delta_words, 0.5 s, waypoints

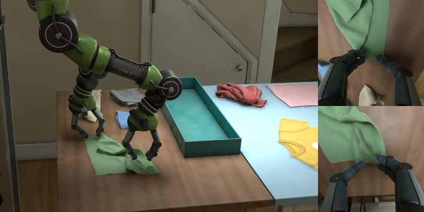R -27 733 1332, -1 100 0, 98 1 21, 27, tips 0 -22 146, 12 21 147, -12 21 147. L -204 765 1535, 26 97 4, -96 26 -14, 25, tips 0 21 145, 12 -21 147, -12 -21 147. Base. Camera 788, 1 39 92, 100 -4 0

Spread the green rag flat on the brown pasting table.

R left 62 up 5 near 10 ccw 3 tipright 2 open 1t500500500i500500500m500500500 L down 3 tipnear 1 cw 1 tipleft 5 open 3t500502500i500500500m500500500 B500500500
